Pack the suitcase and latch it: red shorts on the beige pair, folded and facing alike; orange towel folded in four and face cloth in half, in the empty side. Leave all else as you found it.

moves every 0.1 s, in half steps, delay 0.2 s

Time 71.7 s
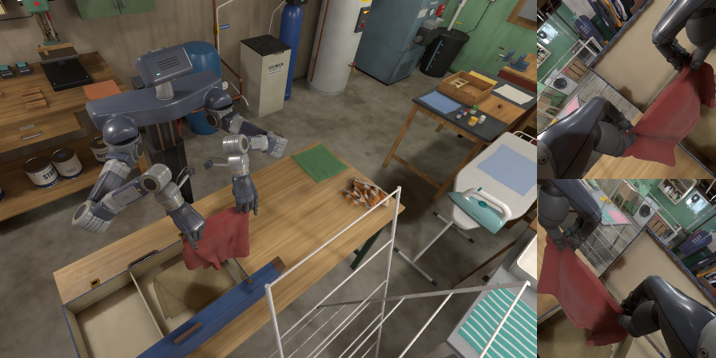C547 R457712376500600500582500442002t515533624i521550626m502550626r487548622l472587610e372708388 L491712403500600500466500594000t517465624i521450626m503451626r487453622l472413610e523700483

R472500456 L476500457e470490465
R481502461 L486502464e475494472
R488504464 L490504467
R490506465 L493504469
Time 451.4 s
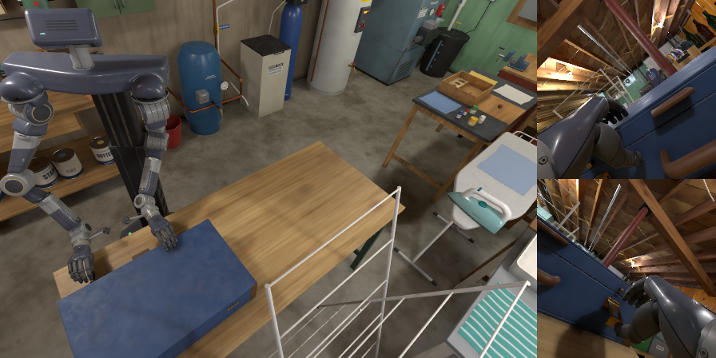C547 R348792373541550423520413454041t515519624i521575626m504575625r488576621l473578609e276730440 L415782403545567441459575553069t515494625i521411625m504411625r488411622l473410609e388735518

Re471520495 Li500502501e488528512
Re473522497 Le488528510
R500500502e475520496 Lm500502500e488528510
Re479518495 Le487526508
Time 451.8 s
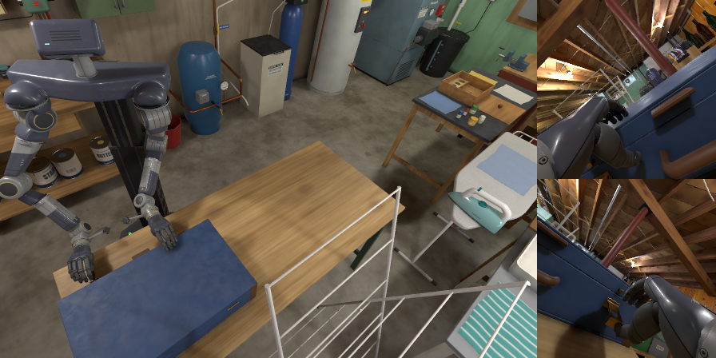C547 R348791373541550423520413454041t515519624i521575626m504575625r488576621l473578609e270734439 L415782403545567441459574553068t515494625i521411625m504411625r488411622l473410609e386740521

Re484516499 L502502502e489522506
Re488512500 Le492516503
R502500502
hold
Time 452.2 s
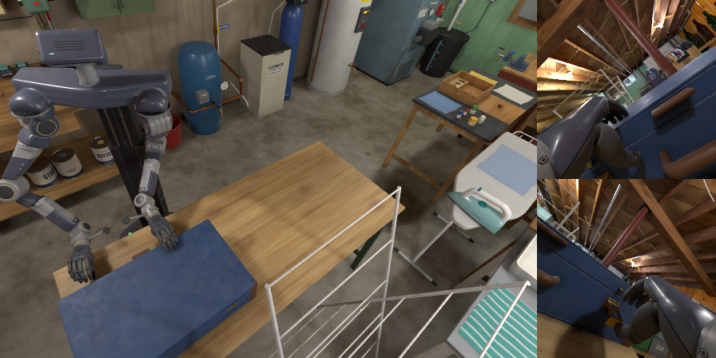C547 R348791373541550423520413454041t515519624i521575626m504575625r488576621l473578609e266738439 L415782403545567441459575553068t515494625i521412626m504411625r488411622l473410609e383746523

hold
hold
R500500502
Re494510515
Re491518530
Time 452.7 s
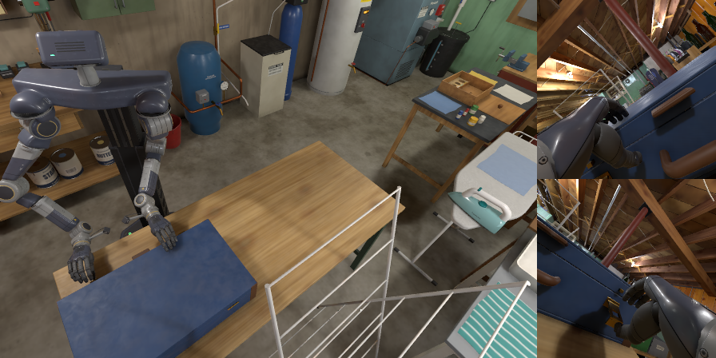C547 R348791373541550423520413454041t515519624i521575626m504575625r488576621l473578609e265739439 L415782403545567441459575553068t515494625i521412626m504411625r488411622l473410609e383747523

R500500502502500498500t500498500i500502500m500502500r500502500l500502500e495518531
R500506500505498491500e503510518
R498512498506498485500 Li501501499m500501499
R497516496507500483500
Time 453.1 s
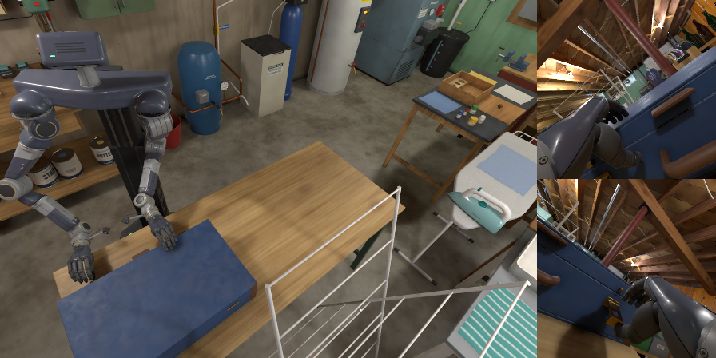C547 R348792373542550424519413453043t515518624i521576626m504576625r488576621l473578609e264742443 L415782403545567441459575553068t515494625i521412626m504412625r488411622l473410609e383747523

R497516496507500483500
R495516497507500483500 Li500501500m500501500
R497514496507500485500
R503508493504500489500
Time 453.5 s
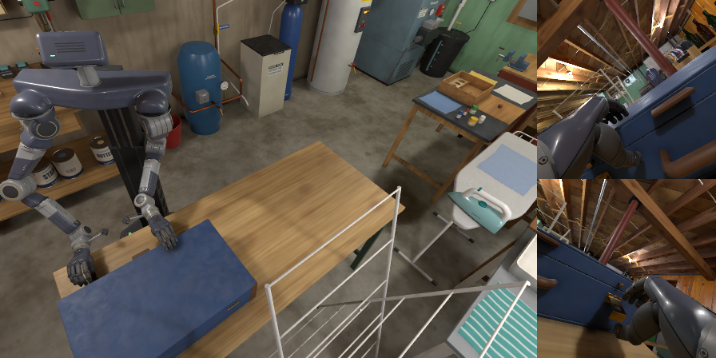C547 R347795372549548427508414449045t515517624i521577626m504577625r488577621l473579609e266743444 L415782403545567441459575553068t515494625i522411625m504411625r488411622l473410609e383747523

R509502490503500493500 Li499502501m500501501
R510500488501500496500
R508502488502500498500
R508500488501500496500 Lm500502500
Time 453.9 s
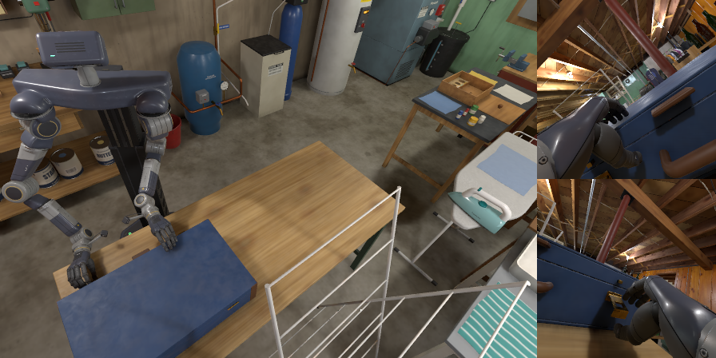C547 R348797370552546428501416446045t515517624i521577626m504577625r488577621l473579609e269744443 L415782403545567441459575553069t515494625i521411625m504411625r488411622l473410609e383747523

R510500488e516494477
R510500490502502498500e518486462
R509498490e516482461
Re510490476
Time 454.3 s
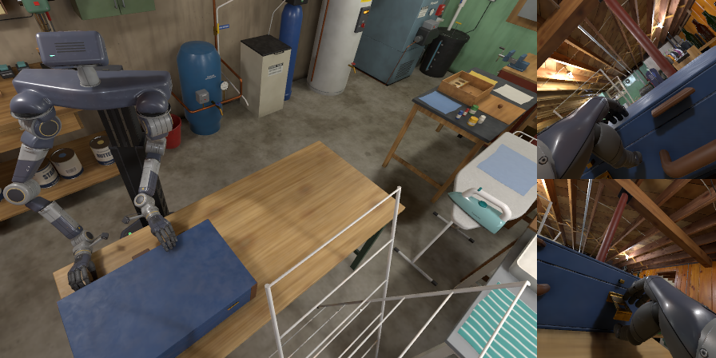C547 R350797367553546429499416445045t515517624i521577626m504577625r488577621l473579609e272744440 L415782403545567441460575553068t515494625i521411626m504411625r488411622l473410609e383747523

R502498500
hold
hold
Ri500499500
hold
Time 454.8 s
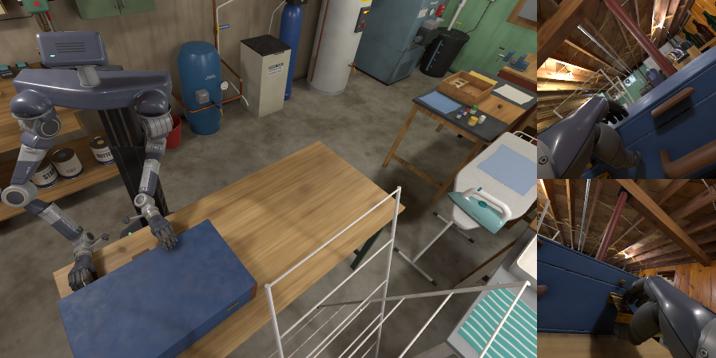C547 R351797366553546429498417445045t515517624i521577626m504577625r488577621l473579609e274741435 L415782403545567440460575553068t515494625i521411626m504411625r488411622l473410609e383747523

Re499504506
R502496500e495510519 Li500502500
R500494500i500498499e492510522
R500494500498498502500e491506516
R500494502i501500500e491504510 Lm499501500
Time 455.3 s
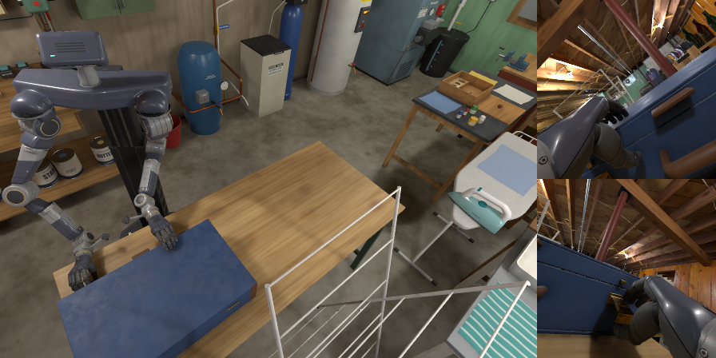C547 R351797366553546429498417445045t515517624i521577626m504577625r488577621l473579609e274742437 L415782403545567440460575553068t515494625i521411626m504411625r488411622l473410609e383747523

R500492502500500500500i500501501e492500503
R500490502
R498490502
R499490504t501503500 Lm500501500
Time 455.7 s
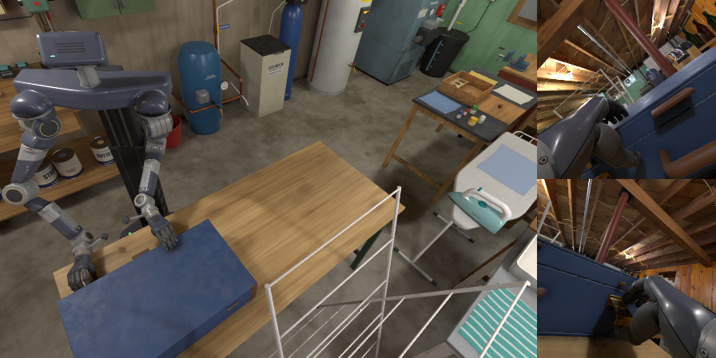C547 R351795366553546429499416445047t514515624i521576626m504577625r488577621l473579609e272743439 L415782403545566440460575553068t515494625i521412625m503411625r488411622l473410609e383747523

R501490504t501505500
R500492502
Rt502507500 Li500501500m501501500
Rt503508500
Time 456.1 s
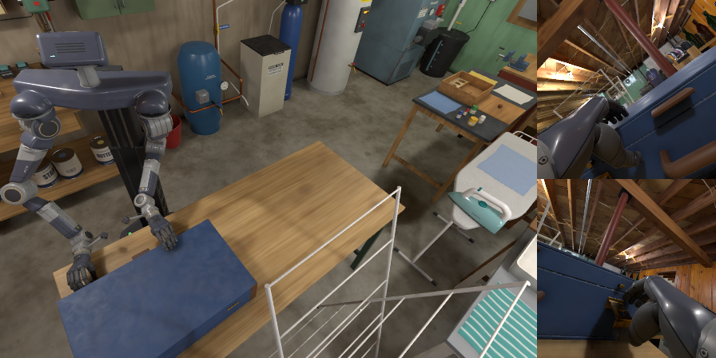C547 R350794366553546429499416445049t513512625i521576626m504577625r488577621l473579609e271743439 L415782403545566440460575553068t515494625i521412625m503411625r488411622l473410609e383747523

R500496502t503509500
Rt503510500
R500494502t503510499
R500492502t504511499
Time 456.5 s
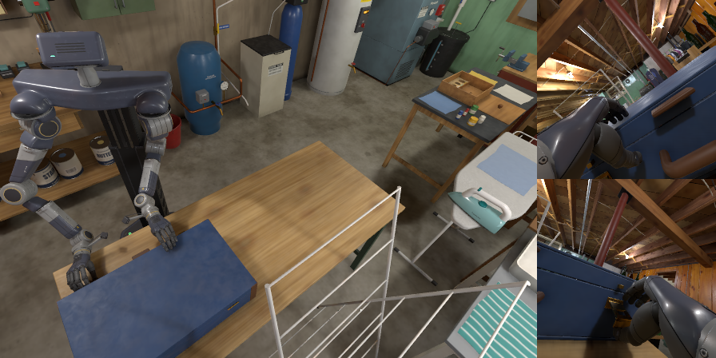C547 R350794366553546429499416445049t514513625i521576626m504577625r488577621l473579609e271743439 L415782403545567441459575553068t515494625i521411625m504411625r488411622l473410609e383747523

R500490502
R500490502t504511499
R502490502
R502492502t503510499
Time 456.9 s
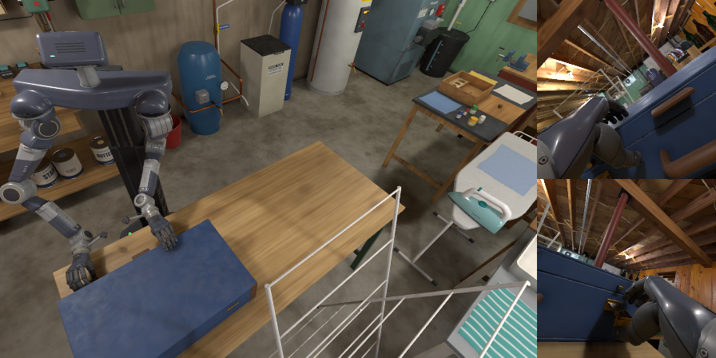C547 R350793366553546429499416445046t515515624i521576626m504577625r488577621l473579609e270742439 L415782403545567441459575553068t515494625i521411625m504411625r488411622l473410609e383747523

R500494502
hold
R502496502
Lm499502500
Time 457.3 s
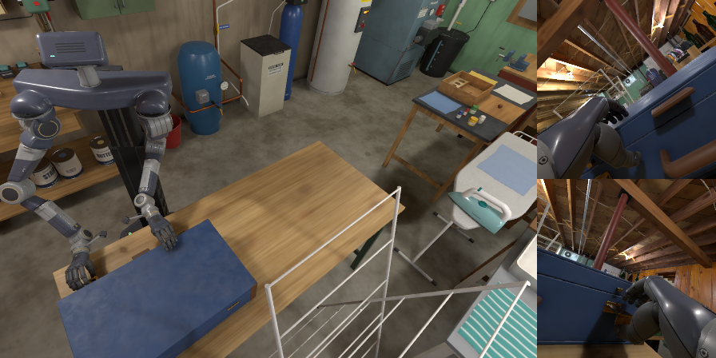C547 R350792366553546429499416445043t516519624i521576626m504577625r488577621l473579609e269742439 L415782403545567441459575553068t515494625i521411625m504411625r488411622l473410609e383747523

Rt501506500
Rt501505500
R500492502
R500486502
R501484504502500502500t501505500 Lm500502500
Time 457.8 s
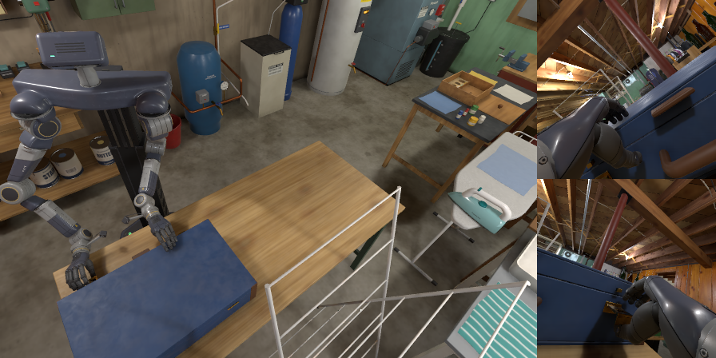C547 R350792366553546429499416445043t516518624i521576626m504577625r488577621l473579609e269742439 L415782403545567441460575553068t515494625i521411625m503411625r488411622l473410609e383747523

R501484504
R498486502 Lm501502500
R499486504502498502500t501505499
R501484504501498504500 Li500502500
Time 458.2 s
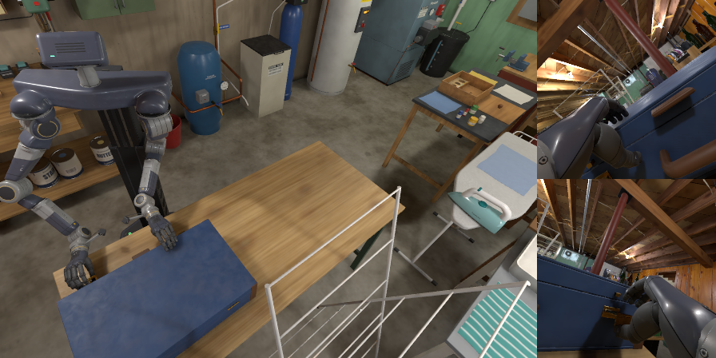C547 R349789367553547429500417445044t515518625i521576626m504577625r488577621l473579609e266741440 L415782403545567441460575553068t515494625i521411625m504411625r488411622l473410609e383747523

R502486502499500506500
R504486501499500508500t501504499
R505484503499498508500
R503484504499498508500
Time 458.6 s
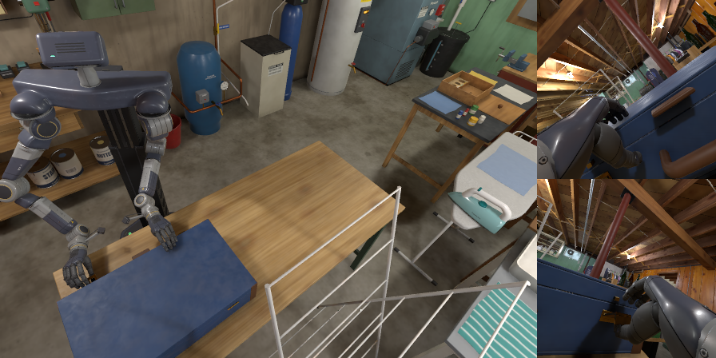C547 R350787367552549430503417444043t515518624i521576626m504577625r488577621l473579609e264739439 L415782403545566441460575553068t515494625i521412625m504411625r488411622l473410609e383747523

R503486504499500508500t501503500
R505486503500500510500 Lm500501500
R504486501500498510500
R504486501500498510500
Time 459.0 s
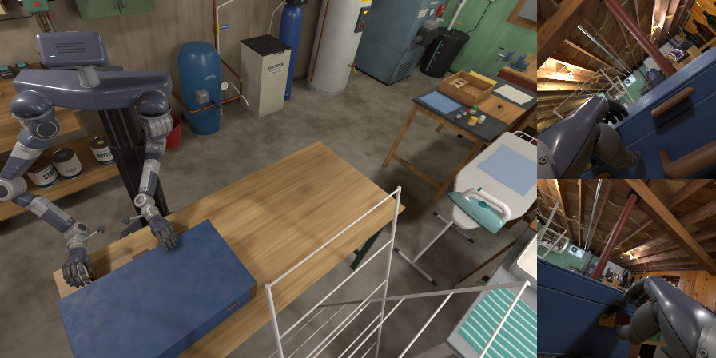C547 R350784367549552430509417445045t515517624i521576626m504577625r488577621l473579609e262738439 L415782403545566441460575553068t515494625i521412625m504411625r488411622l473410609e383747523

R506486501500500512500
R507486503500500512500 Lm499501500
R505486503500500510500
R504486501500500510500
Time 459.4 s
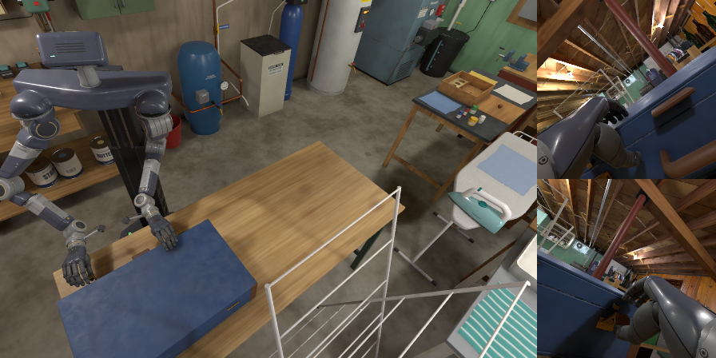C547 R351782367545556430516418445046t515516624i521576626m504577625r488577621l473579609e261736439 L415782403545566441460575553068t515494625i521412625m504411625r488411622l473410609e383747523

R506488499502500512500t501506500
R506488497504500511500t501506499
R506488499504500510500
R506488499504500510500t500507499 Lm500502500
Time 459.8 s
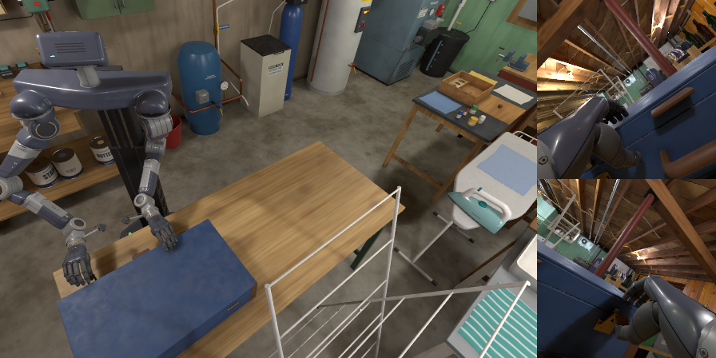C547 R352780366541559430522419445046t515515625i521576626m504577625r488577621l473579609e260736439 L415782403545567441460575553068t515494625i521411625m503411625r488411622l473410609e383747523

R508488499504498510500
R508490497506498509500 Lm501502500
R506490497507500507500t500508499
R505490495509500507500
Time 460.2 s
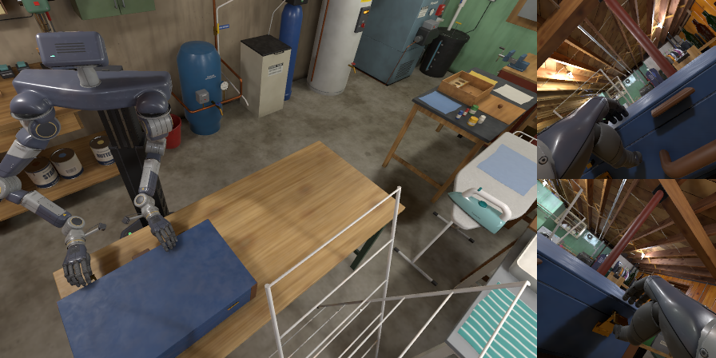C547 R353778365536564432529423443046t515516624i521576626m504577625r488577621l473579609e259735438 L415782403545567441460575553068t515494625i521411625m504411625r488411622l473410609e383747523

R505490495509500505500
R505492495509500505500 Lm500501500
R505492495509500505500t500509499
R504492499507500503500e499496496
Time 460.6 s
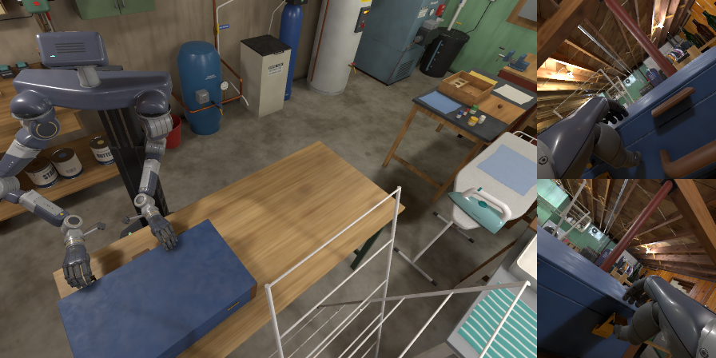C547 R354778364534569436532428438046t515516624i521576626m504577625r488577621l473579609e259733437 L415782403545567441460575553068t515494625i521411625m504411625r488411622l473410609e383747523

Re500500502
hold
hold
R500496500505500503500t501509499
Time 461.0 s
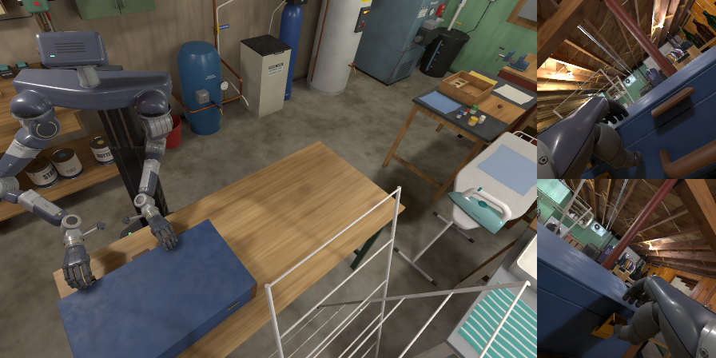C547 R354777363532573439533431435045t515516624i521576626m504577625r488577621l473579609e259733436 L415782403545567441459575553068t515494625i521411625m504411625r488411622l473410609e383747523

R502494500509500505500 Li500501501
R502494498509500507500
R502494500509500507500t500509499
R504494499509500505500
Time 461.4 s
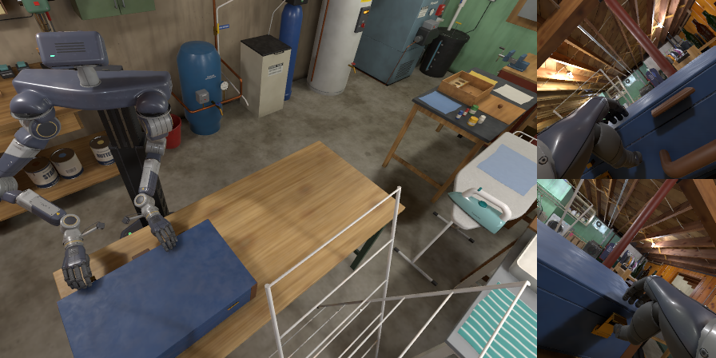C547 R354777363531575442534434433045t515517624i521576626m504577625r488577621l473579609e259731434 L415782403545567441459575553069t515494625i521411625m504411625r488411622l473410609e383747523

R504494499509500505500
R502494498509500507500
R502494498509500507500 Li500502500
R504494497509500505500 Li500502499
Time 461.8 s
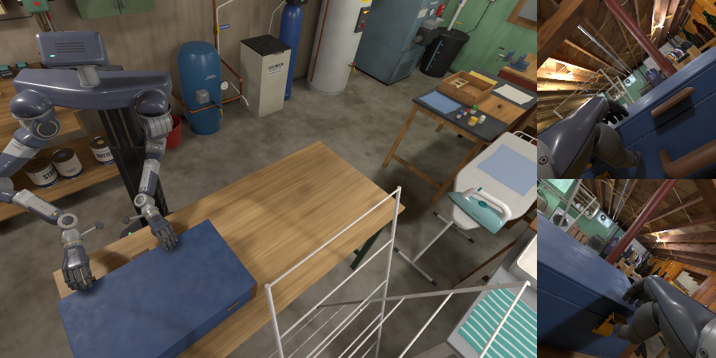C547 R355777362528581448537441428044t515517624i521576626m504577625r488577621l473579609e259728431 L415782403545567441460575553069t515494625i521411626m504411625r488411622l473410609e383747523

R504494497511500504500
R504496497511500504500t500507499 Lm499502501
R506496497509500505500
R506496497509500507500 Li500502500
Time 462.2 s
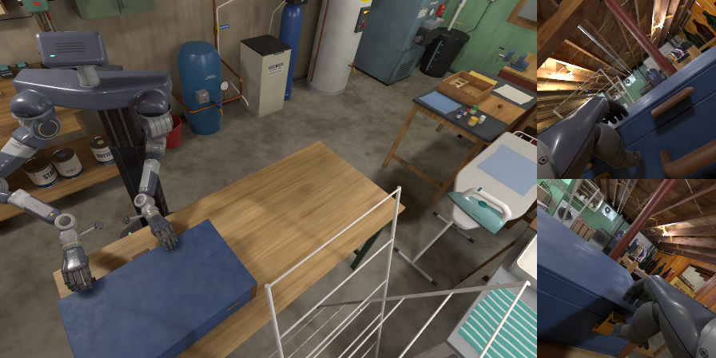C547 R355776362525585454539448424043t515518624i521576626m504577625r488577621l473579609e260723426 L415782403545567441459575553069t515494625i521411625m504411625r488411622l473410609e383747523

R505496495509500507500 Lm500502500
R505498495509500505500t500506499
R505498495507500503500t501506499
R505498495505500503500t501506499
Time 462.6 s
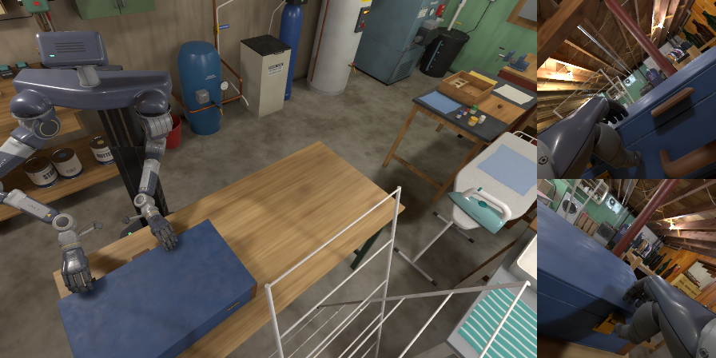C547 R356776361521589460541455421044t514518624i521576626m504577625r488577621l473579609e261717421 L415782403545566441460575553068t515494625i521411625m504411626r488411622l473410609e383747523

R505498495505500503500 Li500502501
Rt502508499
hold
Lm501502499
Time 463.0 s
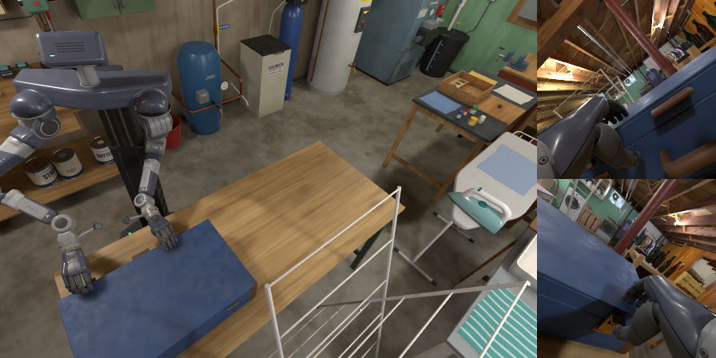C547 R356776360520591464542459419047t514515624i521576626m504577625r488577621l473579609e263714417 L415782403545567441460575553068t515494625i521411625m504411626r488411622l473410609e383747523

Rt503510499
Rt502505500i500494500m500496500r500496500l500495500
Rt501502500m500495500r500495500
R502502498t501502500l500495500 Li500502500m500502500
Rm500500499r500494500l500495500
Rt502519498i500491498m500497499r500495500l500495500
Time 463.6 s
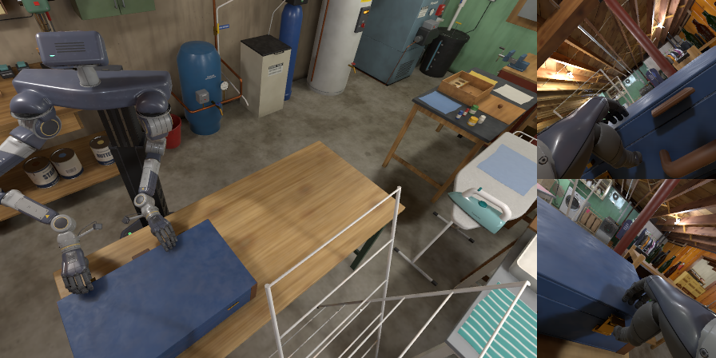C547 R357776360520591464542459419046t514513624i521572626m504575626r488574621l473575609e263713417 L415782403545566440460575553068t515494625i521412626m504412625r488411622l473410609e383747523

Rt504534493i500484496m500493498
Rt505544487i499478493m500490498
Rt505540488i499481494m500493498 Lm499501500
R503508495t505533490m500496499r500497500l500497500 Li500502499
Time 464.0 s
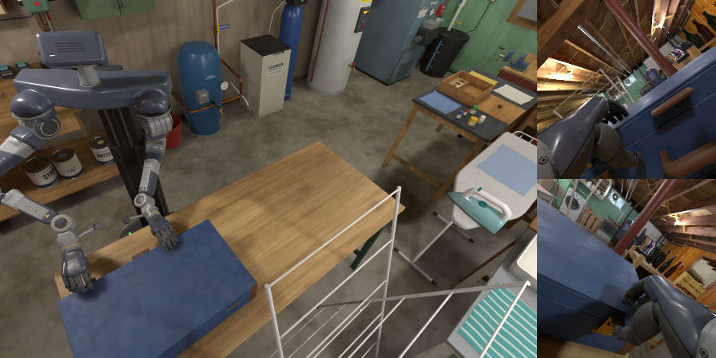C547 R356775360520591464542459419038t513516624i521569625m504570624r488568621l472570609e263713417 L415782403545566440460575553068t515494625i521412626m504412625r488411622l473410609e383747523

Rt504519494i500493499m500498500r500494500l500495500
R504512499502500502500t499479507i501515505m500506503r500503500l500504500
Ri501520505 Li500501500
R500514502i501523505 Lm500501501
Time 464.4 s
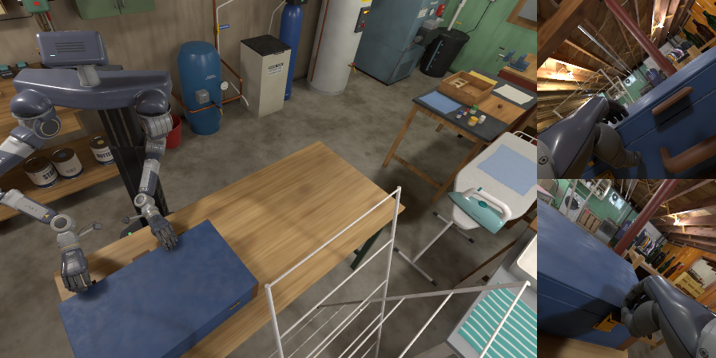C547 R357775360520591463542458419000t516546617i520555621m504564623r488566621l472567609e263713417 L415782403545567441459575553068t515494625i521412625m504412625r488411622l473410609e383747523

Rt500488502i501511501 Lm500501501
Rt500486503i500499500 Li500501501
R502500500500500500500t500485503i500494499
Rt499483503 Lm501501500
